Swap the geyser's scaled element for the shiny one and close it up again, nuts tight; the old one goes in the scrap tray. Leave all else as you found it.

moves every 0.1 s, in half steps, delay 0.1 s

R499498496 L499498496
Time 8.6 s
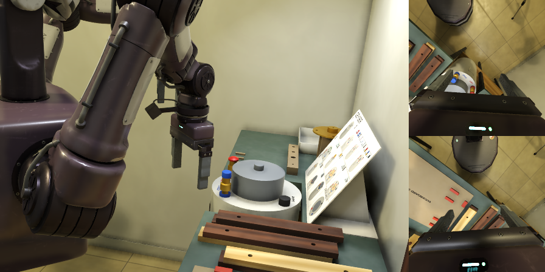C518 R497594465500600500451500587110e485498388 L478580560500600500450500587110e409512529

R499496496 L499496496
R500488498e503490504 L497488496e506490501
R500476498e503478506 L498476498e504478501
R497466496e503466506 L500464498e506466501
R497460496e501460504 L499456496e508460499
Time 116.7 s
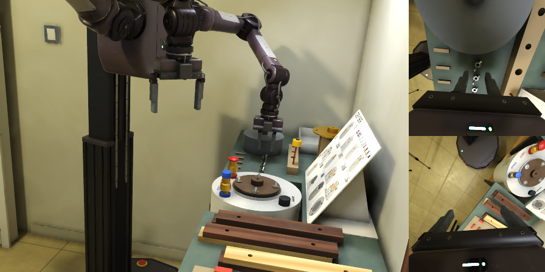C518 R486569513500600499588501547110e418488486 L568638641500600500598500482038e545526699

L469480397500494502500e544502425
L471480397500492500500
L469482397500492500500
L467482398500492500500
L471482397500492500500
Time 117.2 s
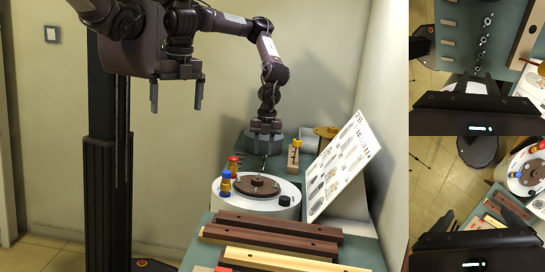C518 R486570512500600499588501547110e419488486 L561632612500600500599500489038e555528680

L473486397500494500500
L477494396500494500500e511506395
L479502400500494500500
L488520429500494500500
L493540465
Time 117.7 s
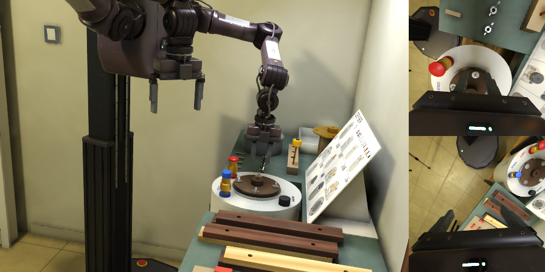C518 R486570512500600499588501547110e418488486 L555631583500600500600500495038e560531653

L497542490
L498534502
L501524504
L500516502
L498508500
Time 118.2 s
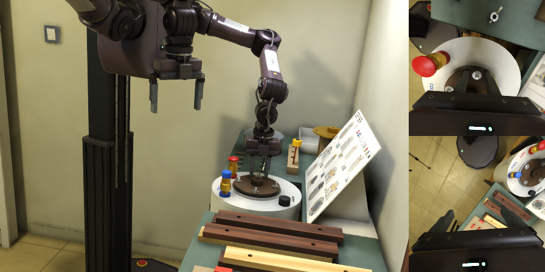C518 R486569513500600499588501547110e418488486 L555641581500600500600500496038e558537646

hold
L498500502
L498500502500500500462
hold
hold
hold
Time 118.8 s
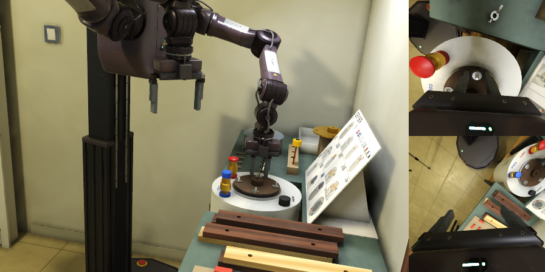C518 R486570512500600499588501547110e418488486 L555641580500600500600500496028e558538646

hold
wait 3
L501494504
L501488504
L498480502
L499470504
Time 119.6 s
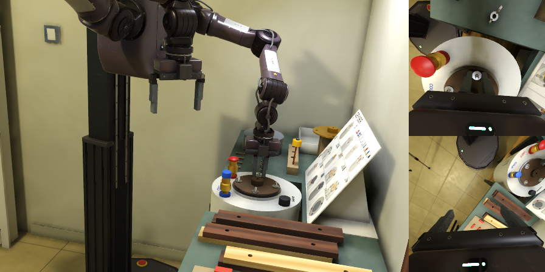C518 R486570512500600499588501547110e418488486 L555640581500600501600500496021e558537646

L498456514
L500450530
L503466560
L501492591e502484583
L497516604e495492588
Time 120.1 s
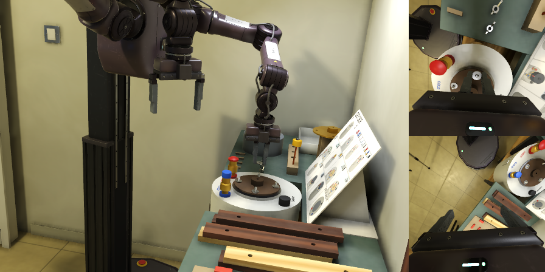C518 R486570512500600499588501547110e418488486 L555630587500600501600500496020e559532655

L490532598e488504583
L482550587e484514569
L482560573e483518553
L488564546e487526524
L495560519e494528499
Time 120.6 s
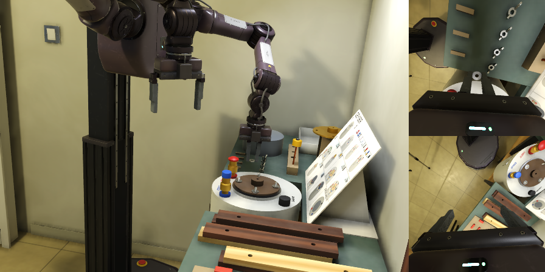C518 R486569513500600499588501547110e418488486 L552641612500600500600500496020e556533676

L497542505e498520488
L498520500e501508492
L498508500
L498504500
hold
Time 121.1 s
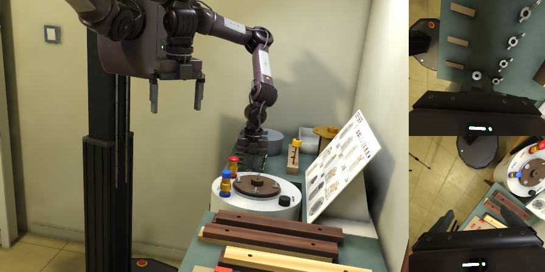C518 R486570512500600499588501547110e418488486 L551651615500600501600500496020e555538675

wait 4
L500500500
hold
hold
hold
L498500500498500500518
hold
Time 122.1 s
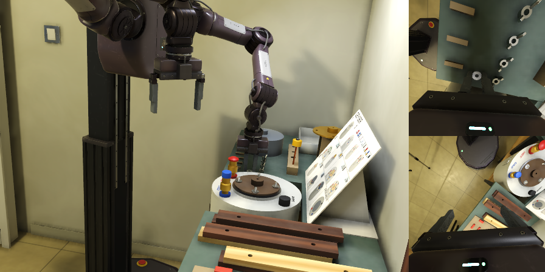C518 R486569513500600499588501547110e418488486 L551651614500600500600500496020e555538675

L498500502500500500500
hold
hold
hold
L500494502
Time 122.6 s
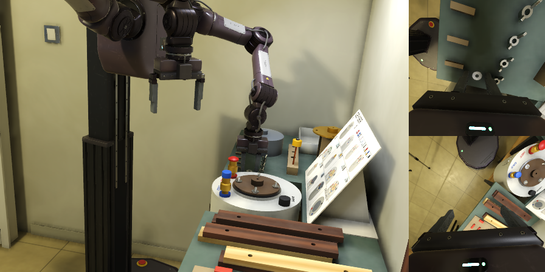C518 R486569513500600499588501547110e418488486 L551651614500600500600500496038e555538675

L500484502
L498476500
L498470500
L500462500500494500500
L502450498500482500500
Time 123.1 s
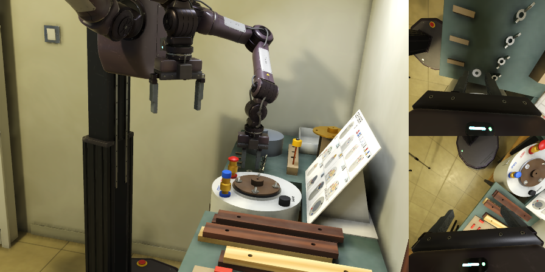C518 R486570513500600499588501547110e418488486 L551647614500600500600500496038e555536677

L510446484500472500500
L525454464500468500500
L537464446500466500500e515490451
L539470438500464500500
L535476432500464500500
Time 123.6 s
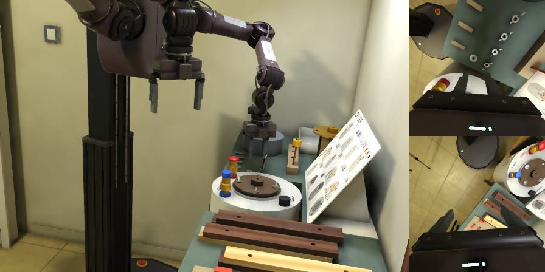C518 R486569513500600499588501547110e419488486 L557634607500600500598500521038e557532673

L524482430500464500500
L515488425500464500500
L511494422500466500500
L507498420500466498500
L505498421500464498500
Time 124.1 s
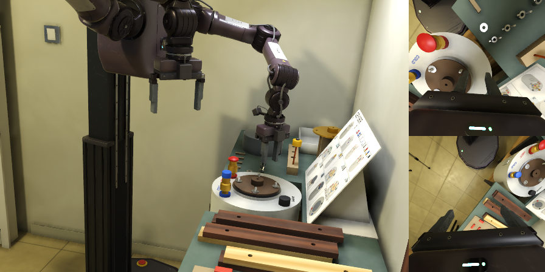C518 R486570513500600499588501547110e418488486 L564630586499600500585500553038e559534655

L505498421500464500500e488506415
L507500420500466500500
L507512436500472498500
L501532464498484500500
L500542488498494500500
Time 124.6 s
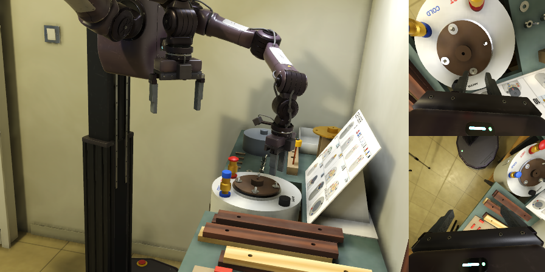C518 R486570512500600499588501547110e418488486 L566631564500600501563499578038e555537633

L502538500
L499528504
L499520504
L498512502
hold
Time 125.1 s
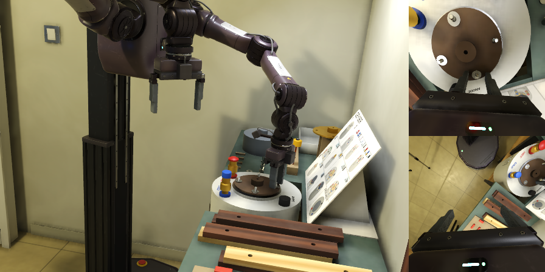C518 R486570513500600499588501547110e418488486 L566641563500600500561500579038e552542629

hold
L498500502500500500462
hold
hold
hold
hold
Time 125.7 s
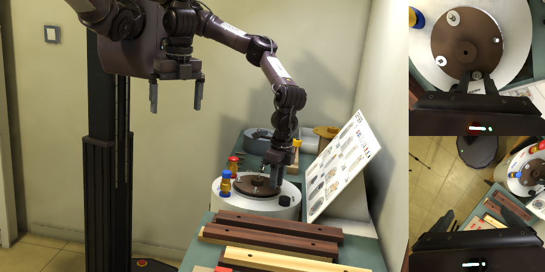C518 R486570512500600499588501547110e418488486 L566641562500600500561500579024e552542629

hold
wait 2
L498494502
L498488502
L500478502
L499470504
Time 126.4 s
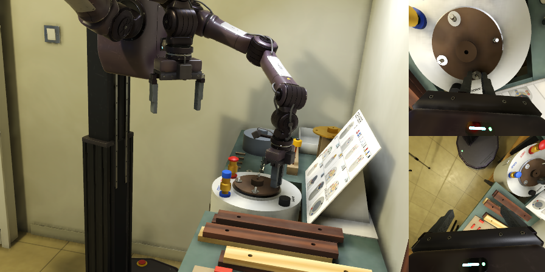C518 R486570512500600499588501547110e418488486 L566640562500600500561500579021e552542629

L498456512
L496450525
L492464556e520482556
L486488587e521488578
L484498597
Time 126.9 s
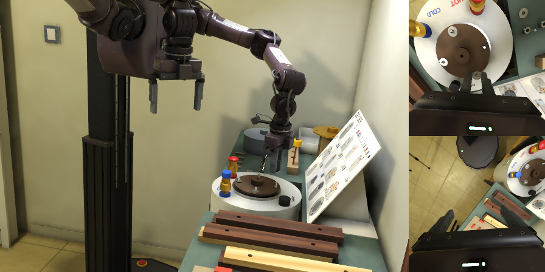C518 R486570512500600499588501547110e418488486 L565630571500600500561500579021e556537637

L484500599
L484502597
L482506596
L481514594
L481522592
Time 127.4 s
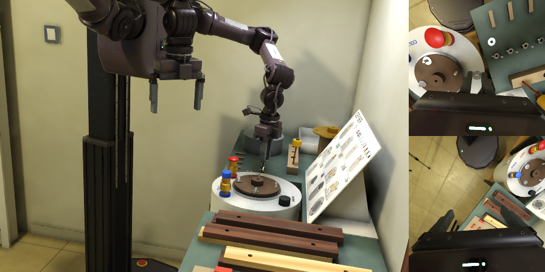C518 R486570513500600499588501547110e418488486 L560631597500600500561500579021e558536664

L479528592
L479532590e478494572
L480538584
L485544575
L489552548
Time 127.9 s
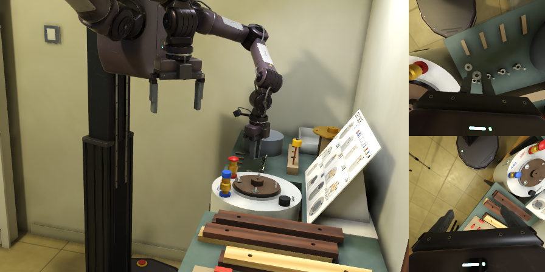C518 R486569513500600499588501547110e418488486 L555640621500600500561500579021e552536685

L494552517
L498536502
L498520498
L498510500
L498504502
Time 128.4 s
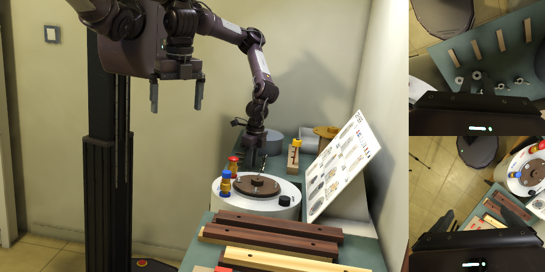C518 R486570512500600499588501547110e419488486 L554651625500600500561500579021e549540688

hold
L498500500
hold
hold
L498500502500500500517
hold
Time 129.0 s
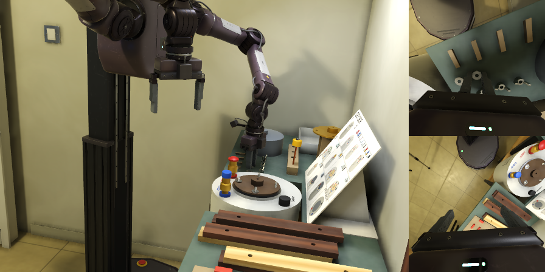C518 R486569513500600499588501547110e419488486 L554651625500600500561500579021e549540687

L498500502
hold
hold
hold
L498498500
L498490500
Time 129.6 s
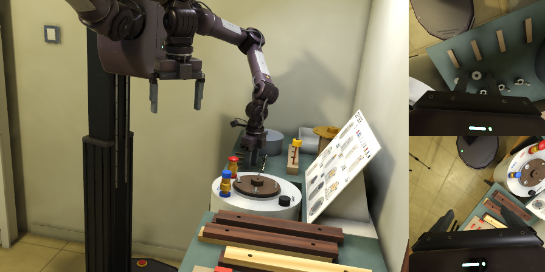C518 R486569513500600499588501547110e419488486 L554651625500600500561500579038e549540687

L500480500
L500472500
L500466500
L499450492
L501438476e513476490
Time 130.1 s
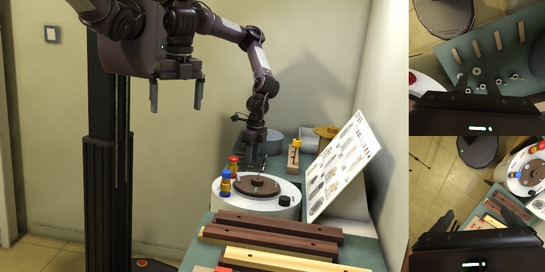C518 R486569513500600499588501547110e418488486 L554644625500600500561500579038e549538689

L508444442
L511460411
L509470398
L505474396
L495480396
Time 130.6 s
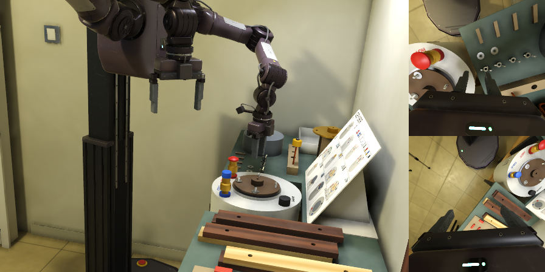C518 R486570512500600499588501547110e419488486 L557632604499600500561500579038e555536676

L481490398e513500395
L462496402e507490394
L447496411e498496401
L430498423e490508415
L422504439e483518426
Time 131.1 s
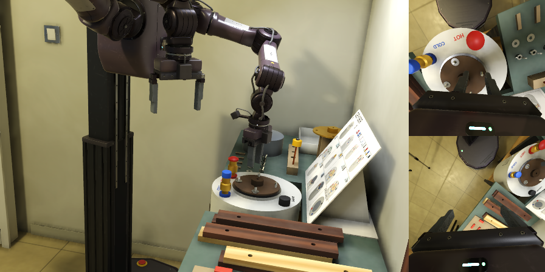C518 R486570512500600499588501547110e418488486 L548630577500600501561500579038e558536648

L440522462e482522448
L467540483e486524470
L487544496
L498534500
L500524502
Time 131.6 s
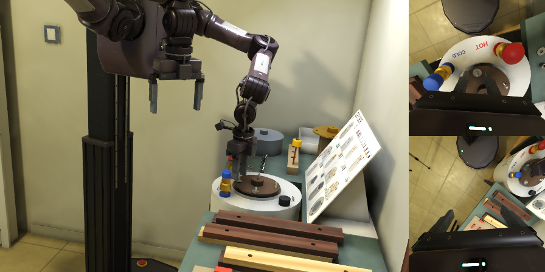C518 R486570512500600499588501547110e419488486 L537638569500600501561500579038e554542635

L500516502
hold
hold
L499500504500500500462
hold
hold
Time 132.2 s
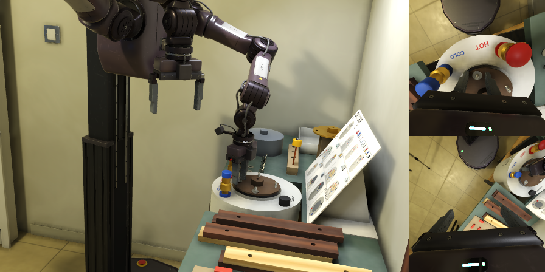C518 R486570512500600499588501547110e418488486 L537641569500600500561500579038e554544635

hold
hold
hold
hold
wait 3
L500494502
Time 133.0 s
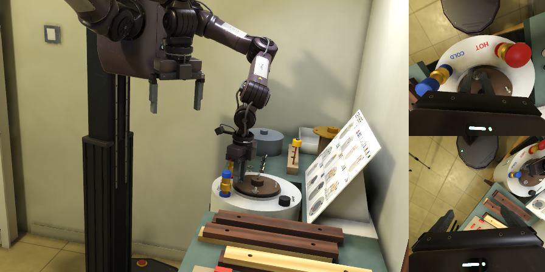C518 R486570512500600499588501547110e418488486 L537641569500600500561500579020e554544635

L500488502
L498480502
L501472504
L509456509
L523448519
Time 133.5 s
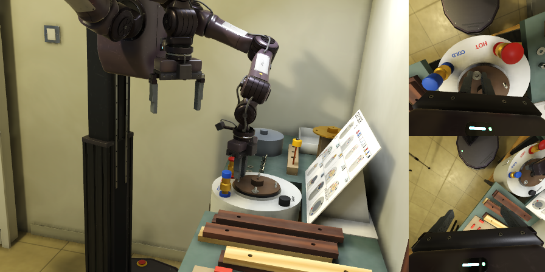C518 R486570512500600499588501547110e418488486 L537636569500600501561500579020e554542635

L550464539
L571488560e517476564
L568498579e514482581
L552500592e509484588
L529502601e502488595
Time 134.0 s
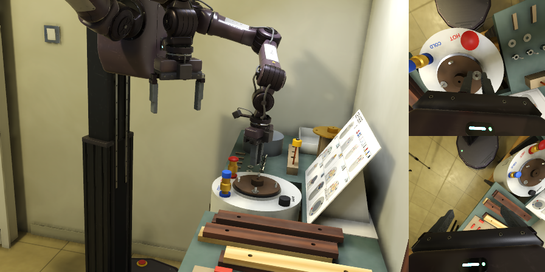C518 R486570512500600499588501547110e419488486 L552630584500600500561500579020e559536650

L513504605e494488598
L507512606e486492599
L507518606e479492594
L507522606e473492591
L509522606e468488585
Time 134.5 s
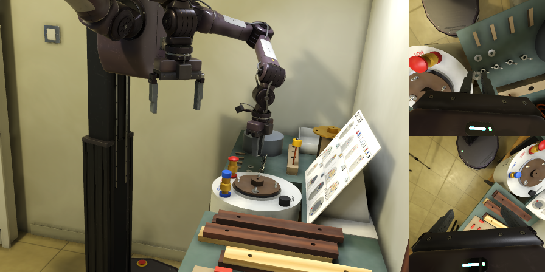C518 R486569513500600499588501547110e418488486 L556633613500600500561500579020e555533677

L507522606
L505522604
L505526602
L506532594
L503546562
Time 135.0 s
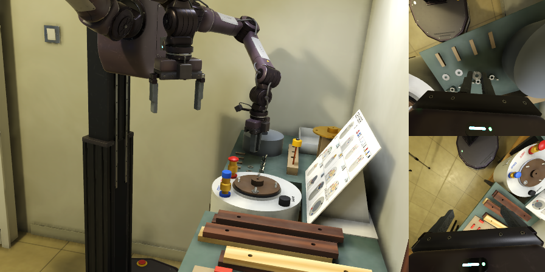C518 R486569513500600499588501547110e418488486 L558640642500600500561500579020e544530700

L502554526500498498500
L501540504
L500520498500500500500
L498510498
L496504501
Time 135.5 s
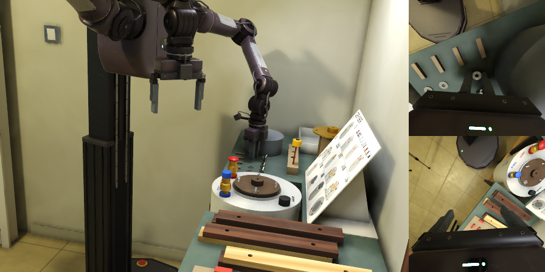C518 R486570513500600499588501547110e419488486 L559651647500600500561500580020e542532702

hold
L498500502
L500500500
hold
hold
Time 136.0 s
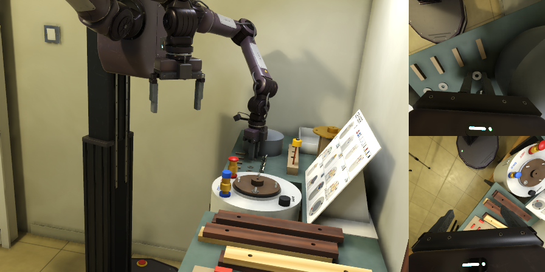C518 R486569513500600499588501547110e419488486 L559651648500600500561500580020e542533702

hold
L498500500500500500518
hold
hold
hold
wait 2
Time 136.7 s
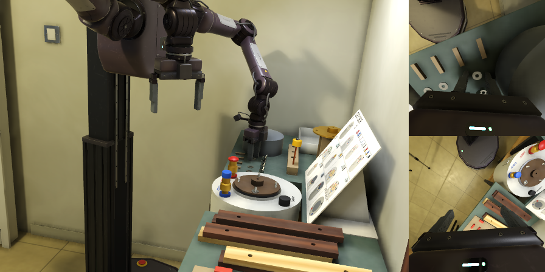C518 R486569513500600499588501547110e419488486 L559651647500600500561500580038e542533702

L498494502
L498484502
L498476500
L498470498e499482508
L497460494500506500500
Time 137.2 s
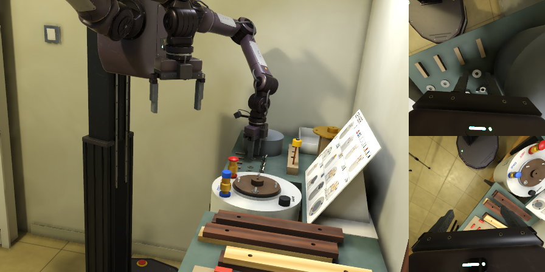C518 R486569513500600499588501547110e419488486 L558648647500600500561500580038e541531703

L498444486500514500500
L498446460500522500500
L497464426500526500500
L496478404500528500500
L497482397500526500500e552510416
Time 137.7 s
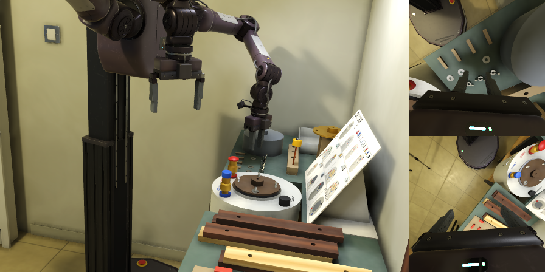C518 R486569513500600499588501547110e419488486 L558636635500600500574500567038e544529700

L495482396500526500500e549506408
L493480398500528500500
L492482400500528500500
L491484398500528498500
L487488399500528500500
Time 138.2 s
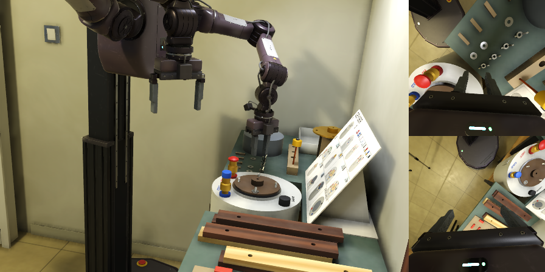C518 R486569513500600499588501547110e418488486 L558631607500600500589500546038e556531676

L485492399500526500500e513502397
L481496400500526500500e505502396
L479498400500528500500e497502395
L477498400498528500500
L478498402498526498500
